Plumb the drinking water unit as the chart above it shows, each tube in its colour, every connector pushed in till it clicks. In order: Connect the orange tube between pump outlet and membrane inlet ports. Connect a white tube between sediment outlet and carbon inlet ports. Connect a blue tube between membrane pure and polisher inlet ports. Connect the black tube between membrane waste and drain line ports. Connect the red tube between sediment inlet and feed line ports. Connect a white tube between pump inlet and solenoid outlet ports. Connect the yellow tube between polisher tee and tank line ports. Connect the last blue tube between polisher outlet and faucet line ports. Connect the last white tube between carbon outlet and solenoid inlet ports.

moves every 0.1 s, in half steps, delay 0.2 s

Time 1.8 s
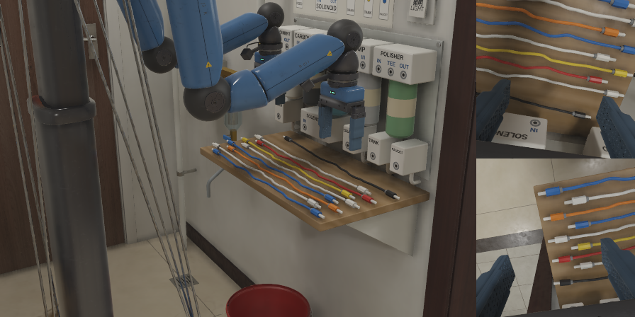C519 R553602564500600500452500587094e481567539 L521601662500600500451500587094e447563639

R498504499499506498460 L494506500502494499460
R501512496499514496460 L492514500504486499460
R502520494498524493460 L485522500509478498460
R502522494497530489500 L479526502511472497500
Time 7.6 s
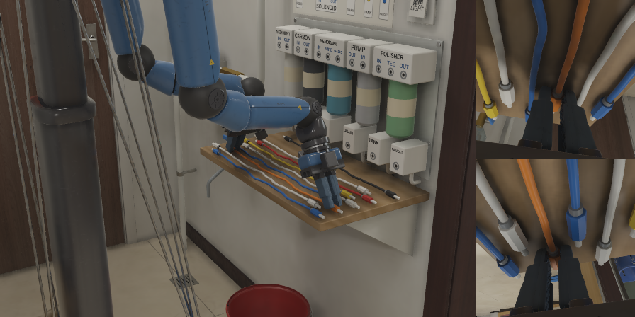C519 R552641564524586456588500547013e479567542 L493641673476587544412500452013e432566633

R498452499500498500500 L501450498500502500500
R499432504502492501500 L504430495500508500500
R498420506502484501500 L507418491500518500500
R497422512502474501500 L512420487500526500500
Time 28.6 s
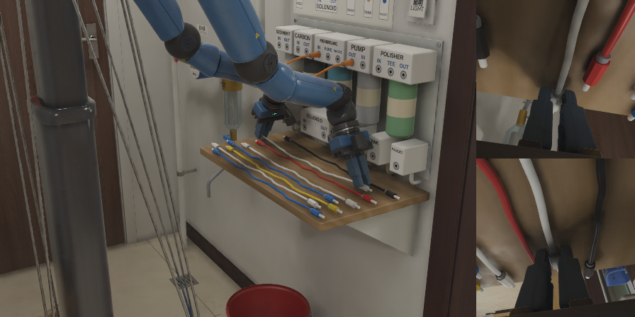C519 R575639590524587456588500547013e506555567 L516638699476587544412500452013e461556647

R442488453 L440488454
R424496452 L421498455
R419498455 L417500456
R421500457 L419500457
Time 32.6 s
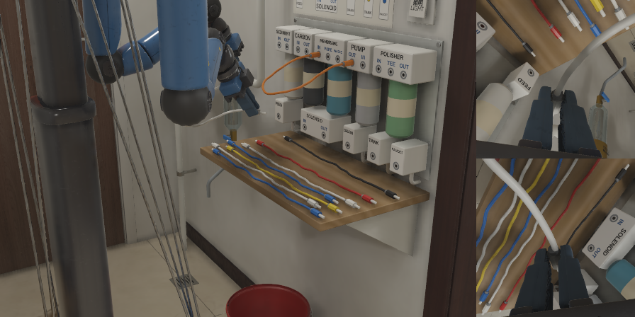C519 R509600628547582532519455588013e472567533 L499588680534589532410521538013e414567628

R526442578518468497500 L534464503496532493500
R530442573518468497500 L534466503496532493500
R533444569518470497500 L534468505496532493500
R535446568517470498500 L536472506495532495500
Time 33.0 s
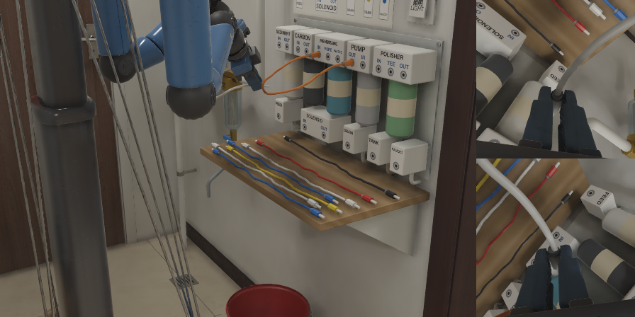C519 R513585649538574555493443582013e474567543 L507578681546587519425527561013e422567632

R540450567515470500500 L537474508497532495500
R543454564512472501500 L539476509497528495500
R541464553512478501500 L538482513497522495500
R537474539508484500500 L536488512497516497500
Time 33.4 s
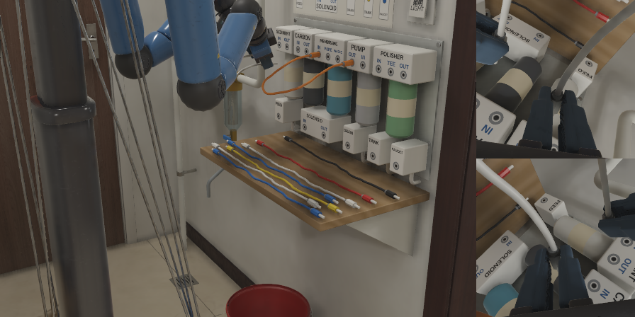C519 R521574664525566571474434571013e479565554 L515572682553585504444532577013e431566640

R530484527504492501500 L528492510499510498500
R522490517502496501500 L520494510
R511496507 L511496505
L504498501500500500500
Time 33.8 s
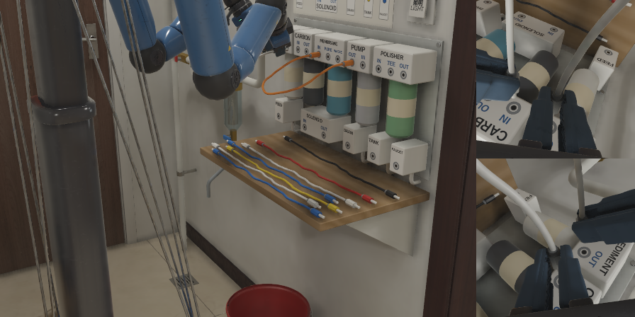C519 R529568674515562577466430563013e486562563 L523569685555583495455534583013e439564646

hold
hold
hold
hold
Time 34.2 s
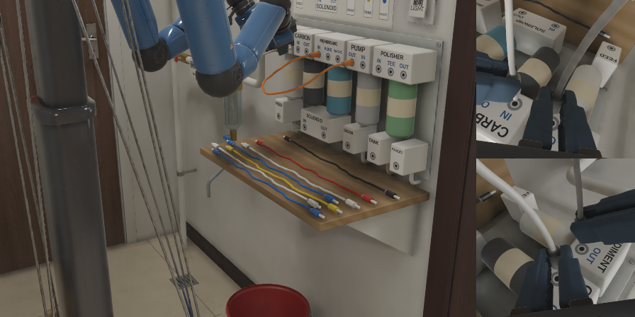C519 R531567675514562577466430562013e487562564 L524568686555583495456534583013e440564647

hold
L500498500
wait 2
L500500500
R502500499 L502500501
R510502501 L508502508
R518504501 L517502515
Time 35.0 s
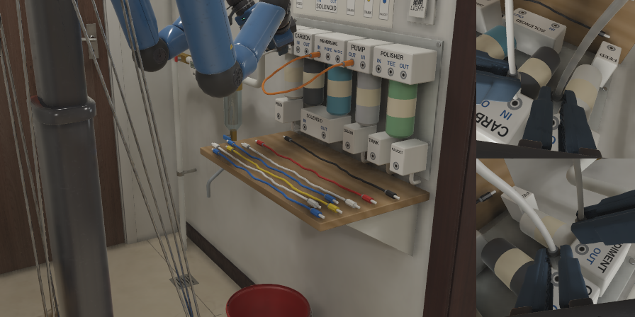C519 R530567675514562577466430562013e487562564 L524568686555583495456534583013e440564647

R516504502 L520502516501500498500
R506502502 L522500512
R500498500502502501500 L520500510
L520498510
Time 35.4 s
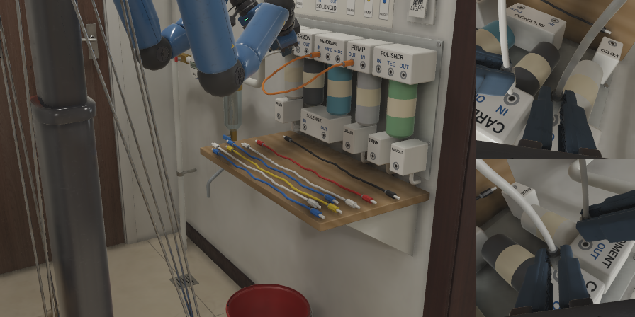C519 R533568675514562577466430562013e488561565 L527569689556583495456535583013e442563649

R498498499500500500500 L523498513502498499500
R500500500 L531500517503498497500
L536500520504498495500
L543500524
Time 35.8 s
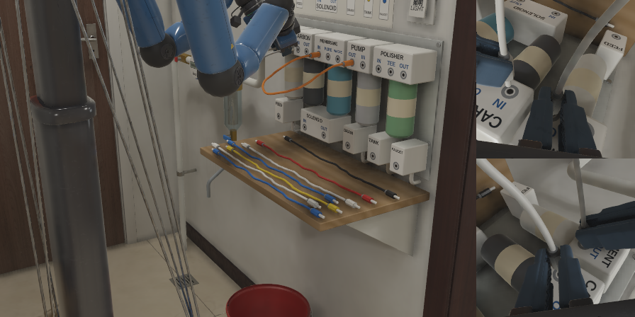C519 R533568675515561578466429562013e488561565 L531569691555583495456534583013e445561651

L541500524504496493500
L531502517
R520508512 L516500509502498494500
R527506516500500500500 L501498502501500498500
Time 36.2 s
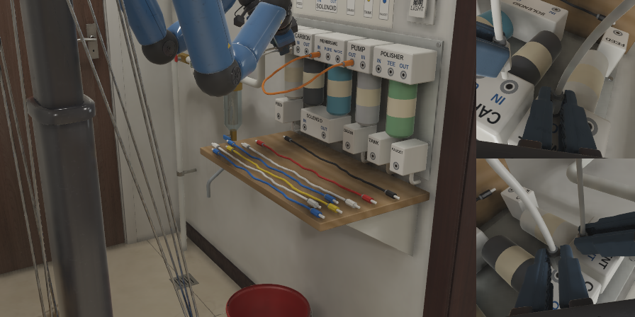C519 R531567674515561578466429562013e488561565 L533569692555584495456534583013e448560653

R531504517 L500498500
R526502511500502500500
R524498511 L504500501
R529498514501504496500 L508500502
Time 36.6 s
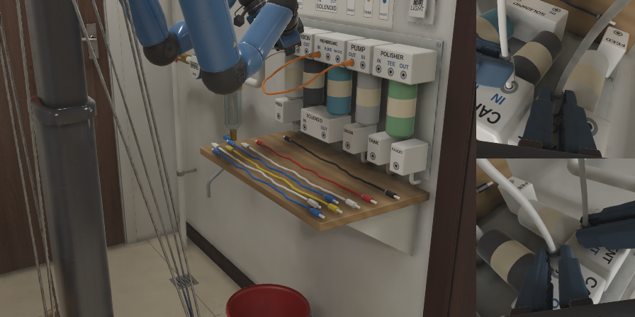C519 R537568677515561578466429562013e490560567 L533569692555584494456534583013e447561652

R535498518 L509502505
R542498522503504497500 L509502505501500498500
R538498521 L509504505
R531500517 L507502504
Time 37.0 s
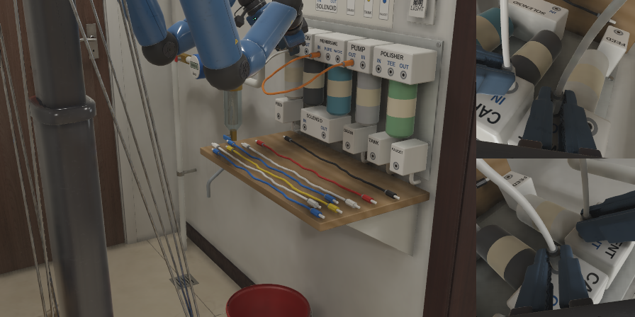C519 R539568678515562577466430563013e492559569 L533569692555583495456534583013e447561652

R512500508503504497500 L502500501
R497498497502502499500 L497498497499500502500
R493498496502500499500 L497498497
hold
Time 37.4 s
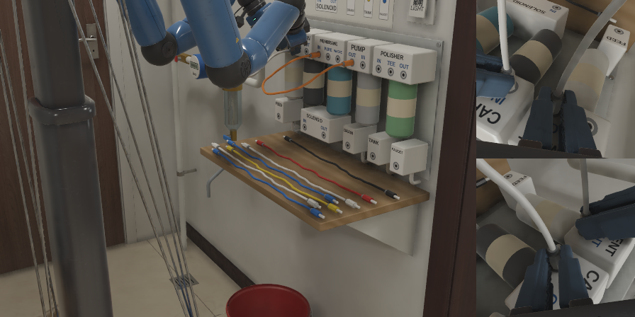C519 R540568679514562577466430563013e493558570 L533569692556583496456534583013e447561652

L498498499500500500500
hold
R497500497500500500510 L498498499500500500510
R497500497500500500509 L499498498500500500509
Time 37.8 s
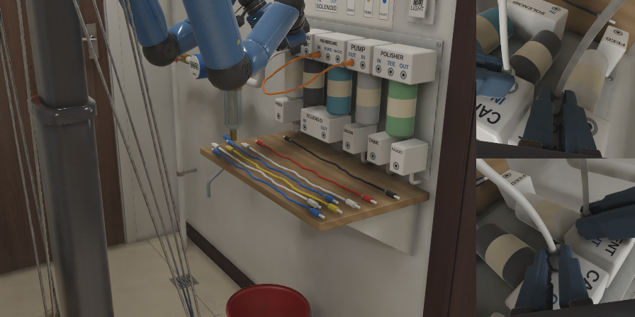C519 R540568679514561578466429562013e492559569 L533569692555583495455534583013e447561652

hold
hold
hold
L498500499
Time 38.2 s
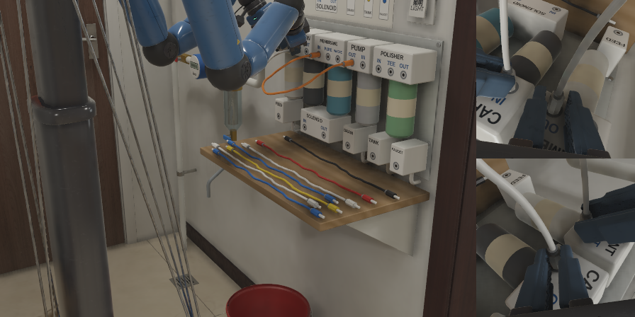C519 R540568679515561578466429562013e492559569 L533569691555583495456534583023e446561652

R497496497 L498498501
R495488482498502499500 L485488500500498500500
R492478461496506501500 L469478500500494500500
R485472434494512500500 L447476498501486502500
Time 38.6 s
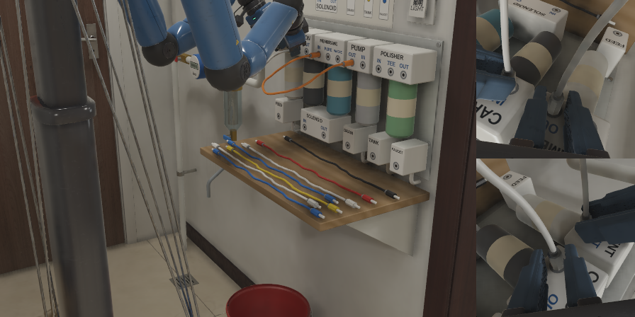C519 R539568678514561578466429562022e491559568 L532569691555583495455534583022e446561652

R476468413490520499500 L427482494503478503500
R470474398487526501500 L415494491503472503500
R471480394485530502500 L412504488503470505500
R473490395482532503500 L414516489502468507500
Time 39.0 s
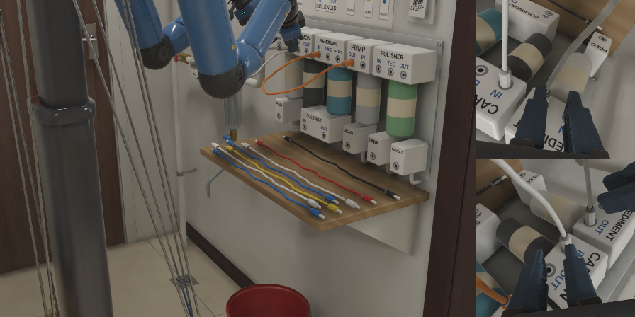C519 R536563665521565573472433568022e487562562 L522565691554584502447533578022e441563649

R477500396482532505500 L418528490502466507500
R481510397484534506500 L425538487502466507500
R483518396484534506500 L428544484502466507500
R485528396482534505500 L430552483504464507500
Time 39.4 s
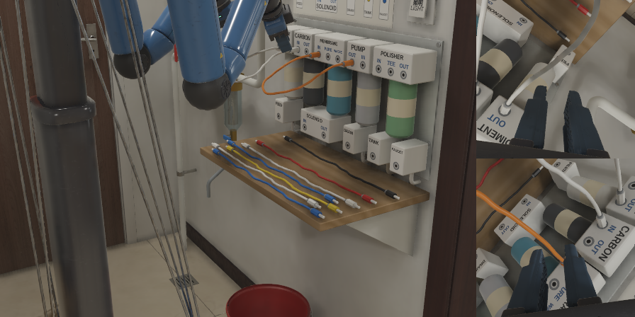C519 R531560645534572560488440579022e480566552 L505567689550586514431529566022e427567637

R489538395481534507500 L434560484504464507500
R497550398483532508500 L440570483504466507500
R502558401483532508500 L447578483504466507500
R505564406483532508500 L453582481504466507500
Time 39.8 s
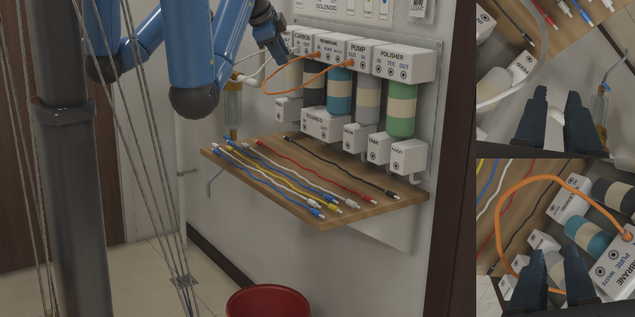C519 R527565622543580541511450586022e474567540 L489577686540587528414524545022e411567623

R510570411484532506500 L461584483503466505500
R515576417484532506500 L469586483503466505500
R517580424484532506500 L475586485502466507500
R522584429481532507500 L486586490505466505500
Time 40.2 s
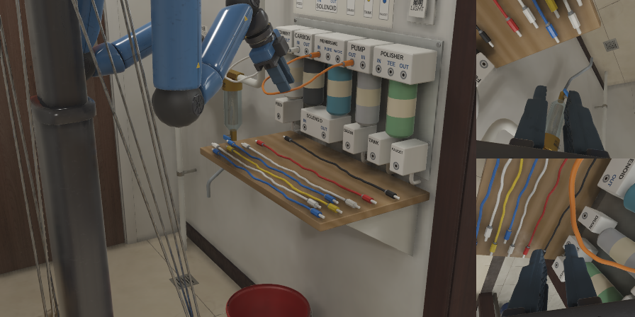C519 R528577601546587521535461585022e467567527 L478595682526588539404519522022e397563616

R527586439482530505500 L496582493505466505500
R533590449482532505500 L507576496503466505500
R538592459484532506500 L518568501503466505500
R543592470486530506500 L529560506503466505500
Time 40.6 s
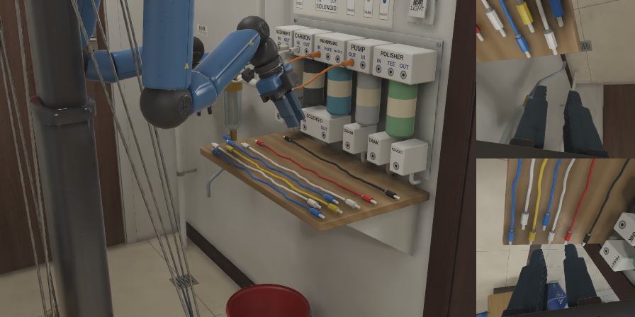C519 R532595584544590498556474578022e462566523 L473614679511587547401514497022e394563620

R547590482486530506500 L539548511502468507500
R548582492485530508500 L547534517500470508500
R545570504486528506500 L554522523497474510500
R537552510484522504500 L553512525495480509500
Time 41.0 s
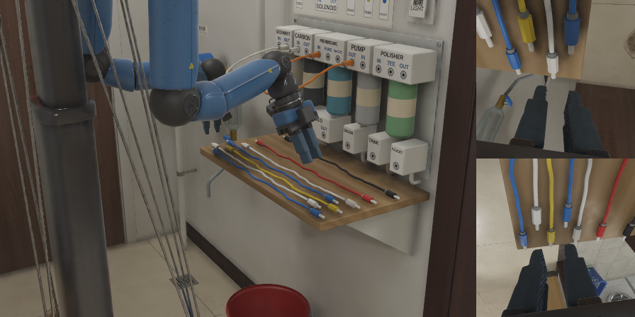C519 R542619576535590476577487563022e467567531 L479629680493586550405510470022e408566627

R528536510484516504500 L547504523494486507500
R518522509489510503500 L534500520495490505500
R509512505494506500500 L522498512497494503500
R503504503 L511498505
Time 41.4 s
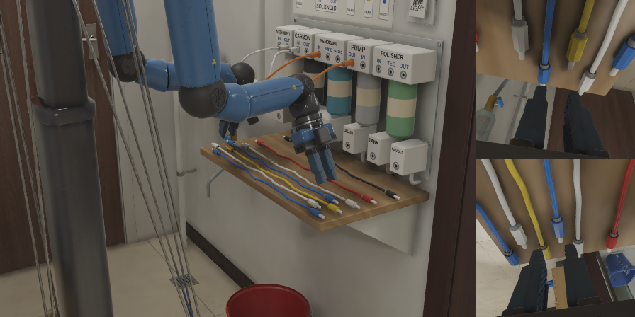C519 R551631577526588460587498550022e480567544 L490633685479586546411503455022e428567633

R500500500500500500500
L500498500500500500500
hold
hold
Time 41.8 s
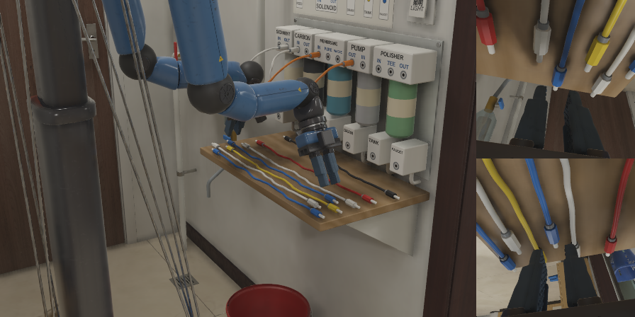C519 R552633578524587456588499547022e483566548 L494633687477587544412500452022e433566635

hold
hold
R501500502
hold
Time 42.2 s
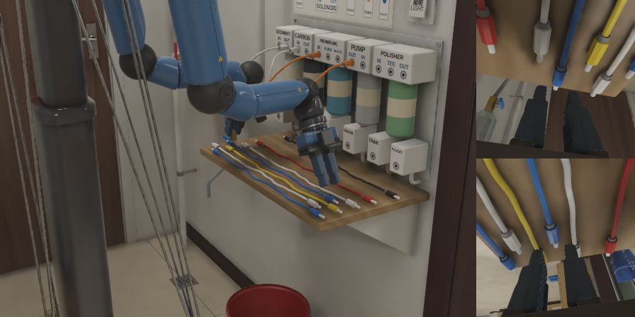C519 R552633578524587456588499547022e483566548 L494633687476587544412500452022e433566635

hold
hold
R498510499 L500512500
R498522499 L498524499
R498530499 L500530500
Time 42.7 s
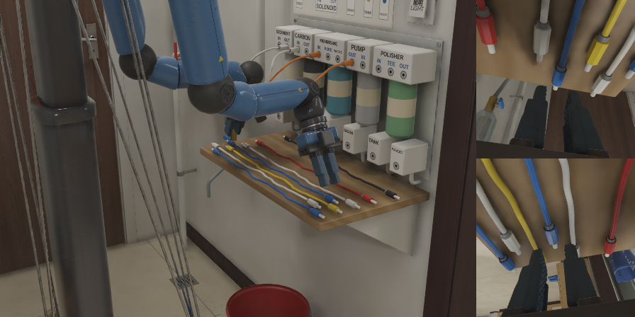C519 R552633578524587456588499547022e483566548 L494633687476587544412500452022e433566635

R500532500 L500532500
R500528500 L500526500
R500518500 L500518500
R498508499 L501508498
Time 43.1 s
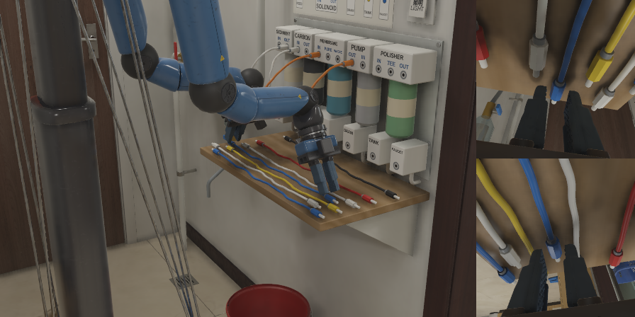C519 R552639578524587456588499547022e484566549 L493639687476587544412500452022e435566636

hold
hold
R500500500500500500478 L498500499500500500478
hold
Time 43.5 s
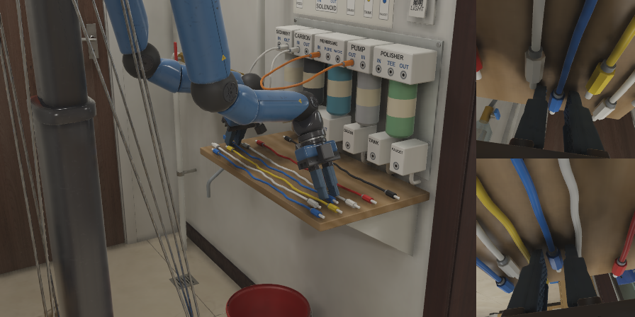C519 R552641578524587456588499547022e485566549 L494641687476587544412500452022e435566636

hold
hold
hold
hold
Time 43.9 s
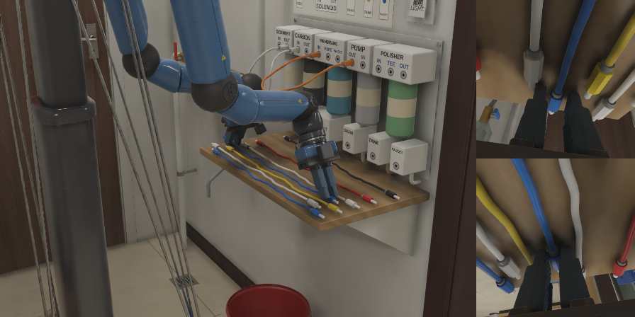C519 R552641578524587456588499547013e485566549 L493641687476587544412500452022e435566636

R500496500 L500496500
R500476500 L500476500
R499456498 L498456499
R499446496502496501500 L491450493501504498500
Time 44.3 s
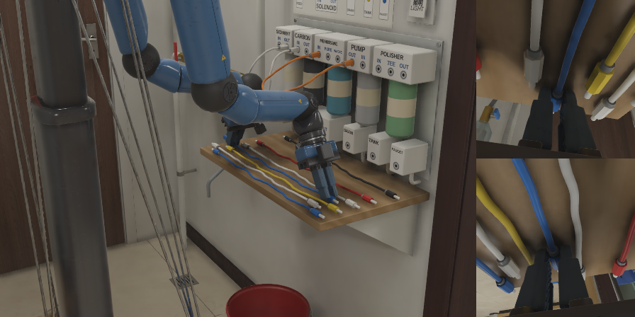C519 R552641578524587456588499547013e485566549 L493641687476587544412500452013e435566636

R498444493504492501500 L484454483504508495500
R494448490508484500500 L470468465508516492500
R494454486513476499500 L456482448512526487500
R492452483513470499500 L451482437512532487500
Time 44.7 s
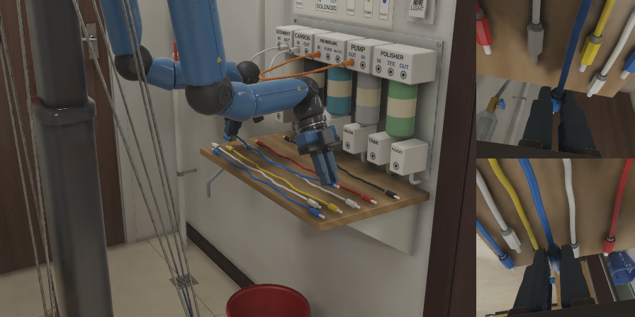C519 R552631578525588459587499550015e481566546 L492631685480587545411503455013e429567634

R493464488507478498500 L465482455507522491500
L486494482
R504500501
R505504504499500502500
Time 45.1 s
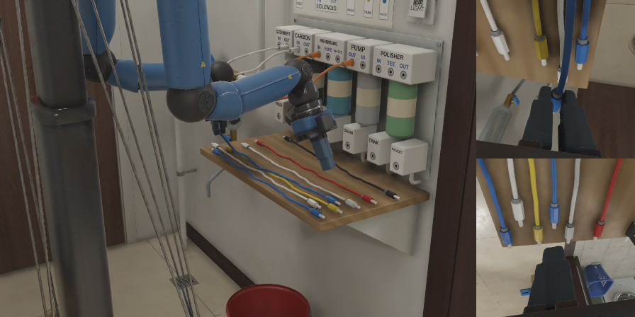C519 R550621575532590471577494564000e473567537 L484627675496584554405513472013e407566628

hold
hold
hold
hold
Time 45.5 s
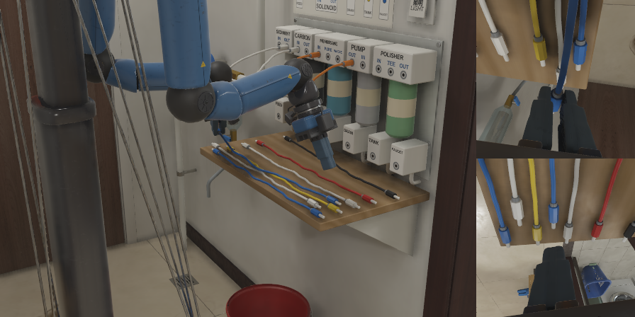C519 R551621575532590471576494565000e473567537 L483628674497584554405513473013e407566629

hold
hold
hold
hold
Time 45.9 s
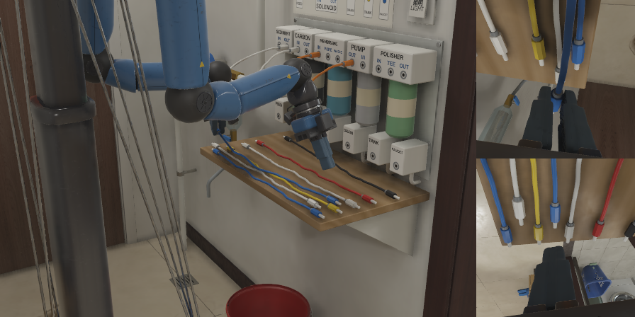C519 R550621575532590472576494565000e473567537 L483627674497584554405513473013e407566628

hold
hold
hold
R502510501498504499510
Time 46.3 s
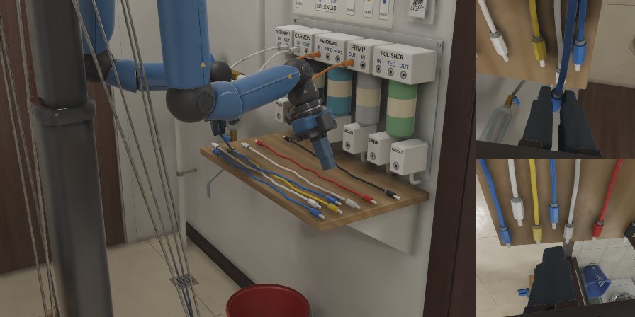C519 R551621575532590471576494565000e473567537 L483627674497584554405513473013e407566628

R506524502494510500517
R509538505489516501500
R509546505487520501522
R507540504490518499500
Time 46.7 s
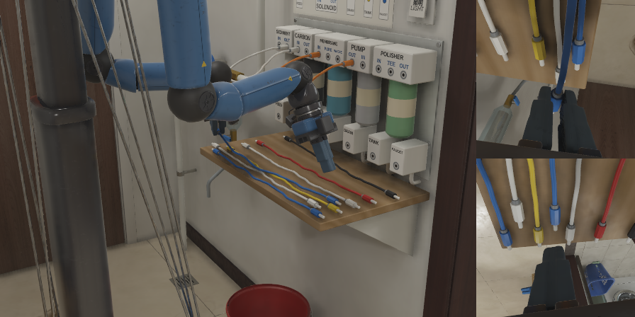C519 R551624575531590468578495563000e475567539 L483627674497584554405513473013e407566628

R506528502494512500500
R502514501496506499500
hold
hold
